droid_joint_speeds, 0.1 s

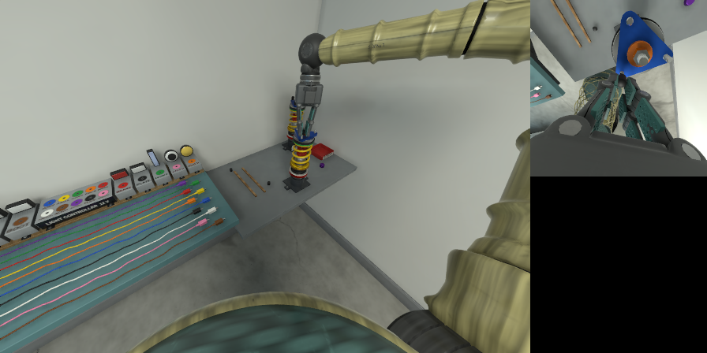R joints 142 42 44 100 134 87 54, 682 -265 1042, -19 5 -98, -26 -96 0, 14. Torso joints 488. Base. Camera 132 -17 1343, 73 -14 -67, -19 -98 0

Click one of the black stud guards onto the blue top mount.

[-0.02, 0.00, -0.01, 0.00, -0.01, -0.03, -0.01, 1.00, 0.000, 0.000, 0.000, 0.00]
